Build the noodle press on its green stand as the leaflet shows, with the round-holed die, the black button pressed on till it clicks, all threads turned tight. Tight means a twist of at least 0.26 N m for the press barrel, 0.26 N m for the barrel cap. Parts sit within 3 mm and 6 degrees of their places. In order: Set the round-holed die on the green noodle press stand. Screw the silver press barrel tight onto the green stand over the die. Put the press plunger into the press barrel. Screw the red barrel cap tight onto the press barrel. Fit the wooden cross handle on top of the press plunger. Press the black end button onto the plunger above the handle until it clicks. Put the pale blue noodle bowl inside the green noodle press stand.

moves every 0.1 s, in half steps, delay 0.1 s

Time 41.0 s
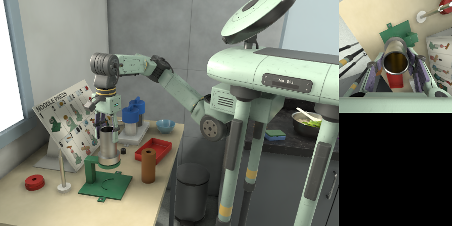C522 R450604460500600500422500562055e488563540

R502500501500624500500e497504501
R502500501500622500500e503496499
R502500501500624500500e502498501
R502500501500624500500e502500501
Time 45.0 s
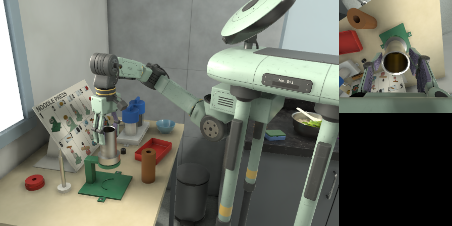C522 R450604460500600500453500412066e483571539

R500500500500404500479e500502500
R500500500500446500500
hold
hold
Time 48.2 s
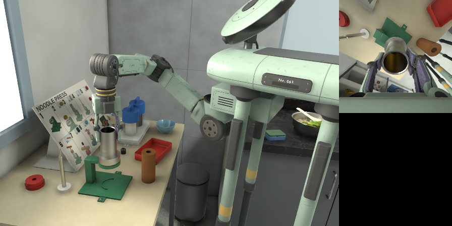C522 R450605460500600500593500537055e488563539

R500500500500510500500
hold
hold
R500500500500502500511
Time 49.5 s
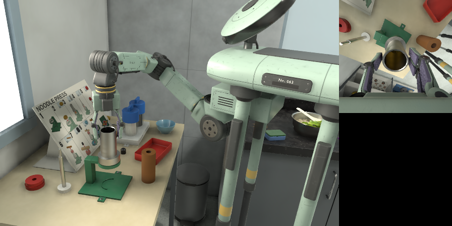C522 R450601460500600500595500531066e489560539

R468418488496474521500e498486485
R446436477494460541500e480524495
R429468471494448552474e474544508
R420500470501438552500e478544510
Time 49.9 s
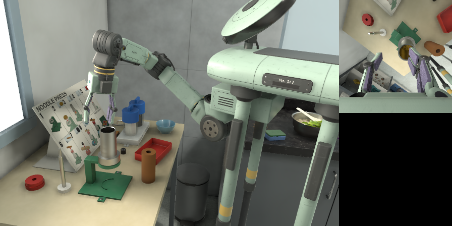C522 R442586456480598494584521551066e488559537

R422526471515434544500e480534502
R429550478537434536500e478522487
R438566486551442531500e478508475
R449576492558450528500e469520470
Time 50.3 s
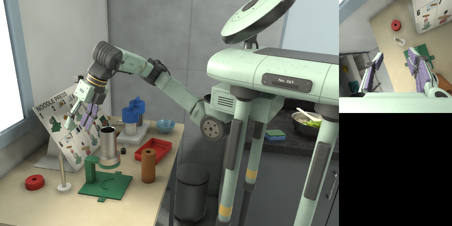C522 R428591452458590492549530582061e483566536

R460572497553462525500e470526472
R472556500535476516500
R483538501519486507500
hold
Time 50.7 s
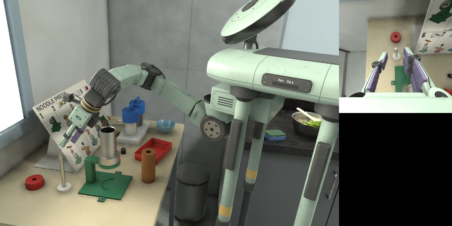C522 R418606451443582509519502598040e478569531

hold
hold
R495516501500498500500
R486534503
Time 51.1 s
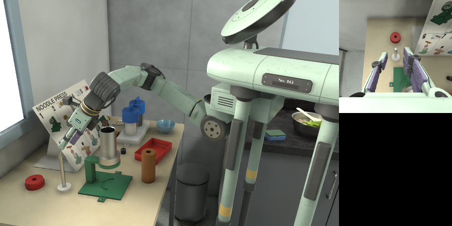C522 R418607451443582510518501598040e478570531

R481550505500498500500
R476558504
R476560504501498503500
R479554504
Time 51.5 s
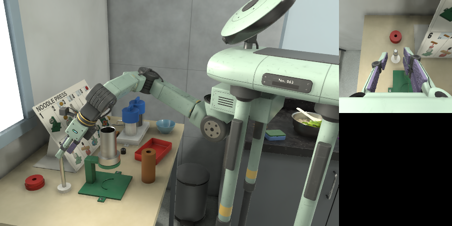C522 R414618452443582509517500599040e477574532

R485540502500500500500
R490528501
R495514501
hold
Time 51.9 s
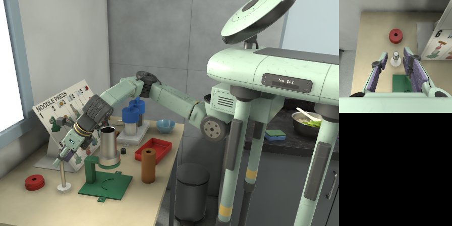C522 R411626452443581509516500599040e475579532

hold
hold
R500500500500500500467
hold
hold
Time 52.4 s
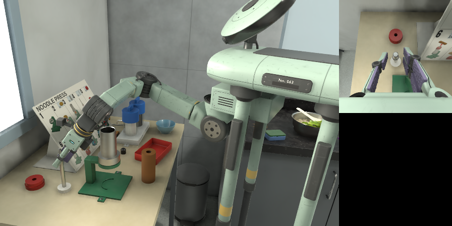C522 R410626452443581509516500599037e475579532

hold
hold
hold
hold
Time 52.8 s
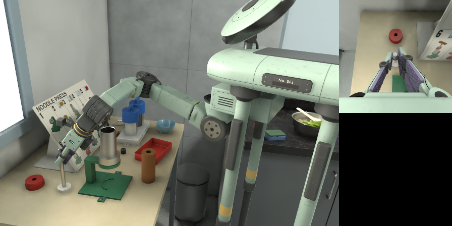C522 R410626452443581509516500599014e475579532

hold
hold
hold
R500496500
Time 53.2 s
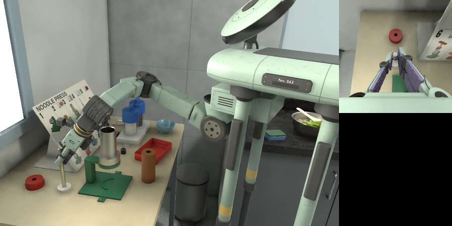C522 R410626452443581509516500599013e475579532

R500478500
R501454498500498500500
R510422492500492500500
R520398486500486500500
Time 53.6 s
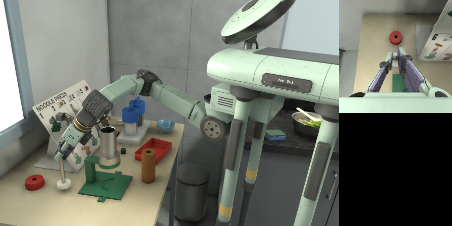C522 R411619452443581508515500599013e476577532

R526382483500482500500
R531376484500478500500
R537376485499474502500e520464502
R543376491499472502500e522468506
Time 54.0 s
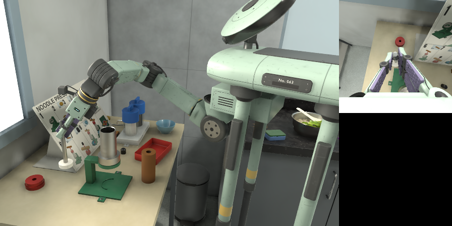C522 R417594449442582500501501600013e480567532

R552380499500472500500e524468510
R563384508500472500500e528470515
R577402519502472501500e531480526
R590422533502474501500
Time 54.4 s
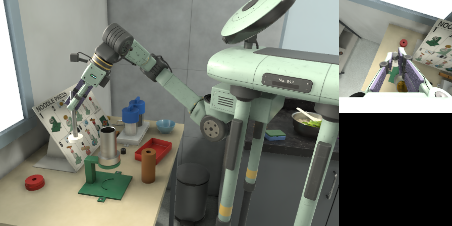C522 R429570449443581488480501598013e485561534

R595454544500478500500
R589486549500484500500
R563510538501490498500
R537518524
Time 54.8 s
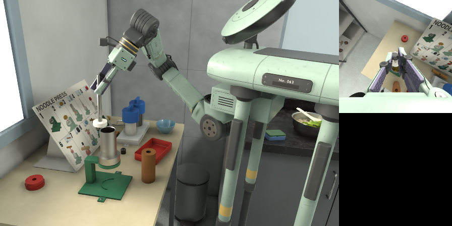C522 R448562458444580480466500594013e493561544

R515516509
hold
hold
R499500502500498500500
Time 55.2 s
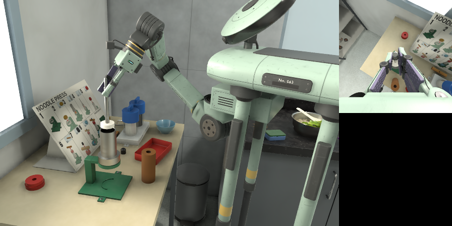C522 R451564460445581480465500594013e494564547

hold
hold
R501506498e494508499
R501514498
